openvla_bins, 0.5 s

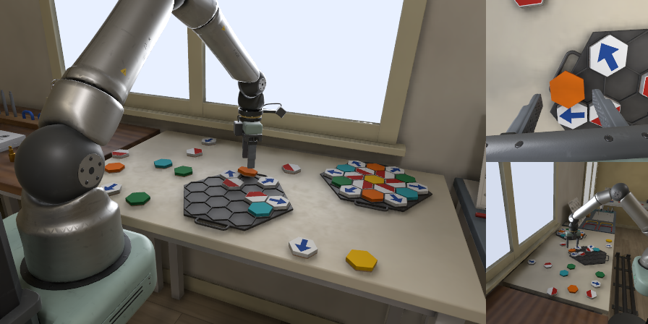R 16 -9 1028, -4 92 38, 18 38 -90, 68. Base. Camera 1295, 3 -92 -39

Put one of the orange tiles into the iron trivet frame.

130 141 135 107 111 162 159 128 128 128
